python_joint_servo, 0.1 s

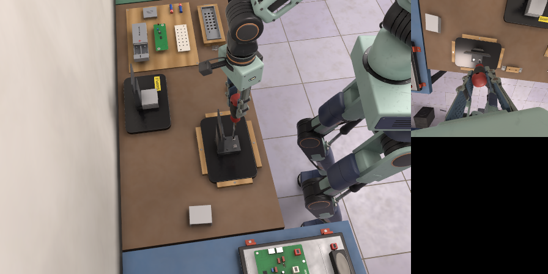R joints -35 20 -21 113 9 48 -23, 444 125 998, 0 -1 -100, 53 -85 1, 31. Torso joints 386. Base. Camera 497 722 1809, 3 -52 -85, -100 -2 -2
arm.servo_j([-0.615, 0.357, -0.372, 1.977, 0.160, 0.835, -0.397])
arm.gripper.move(0.031)
torso.move(0.386)
base.move(0.000, 0.000, 0.000)

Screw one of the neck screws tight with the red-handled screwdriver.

arm.servo_j([-0.704, 0.379, -0.481, 1.974, 0.220, 0.844, 0.057])
arm.gripper.move(0.000)
